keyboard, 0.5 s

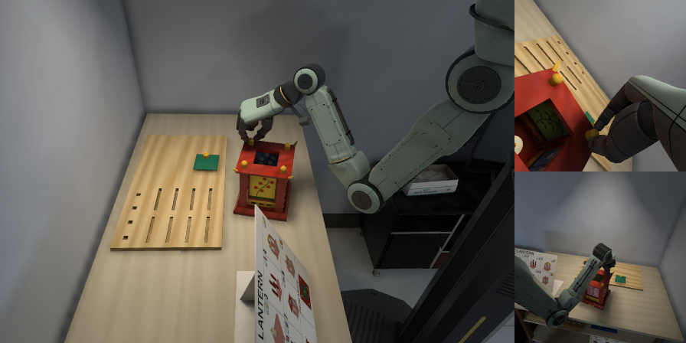R 5 641 891, -11 95 27, -99 -9 -10, 2, tips 19 41 148, 21 71 150, 8 53 90, -13 49 79. Base. Camera 846, 2 66 75, 100 -3 0

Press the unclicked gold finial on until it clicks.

> f7 x2 thumb 0 2 0 index 1 -2 0 middle 0 0 -5 ring 0 0 -4
